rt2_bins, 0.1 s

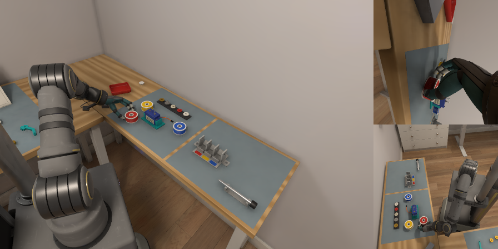R 291 429 18, 43 -56 -71, 79 61 0, 44, tips 13 12 104, 17 70 105, 4 68 105. Base. Camera 163 -351 629, 37 66 -66, 89 -44 6

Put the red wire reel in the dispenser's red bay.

0 129 125 128 128 128 128 83 128 124 128 128 130 128 128 130 128 128 128 128
